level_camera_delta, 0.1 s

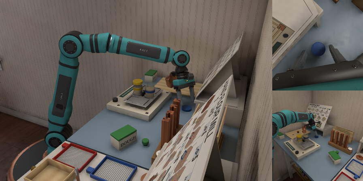R 257 563 1029, 17 94 -30, -86 0 -50, 70. Base. Camera 616, -1 44 90, 100 2 0

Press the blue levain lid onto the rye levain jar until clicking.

R500524500
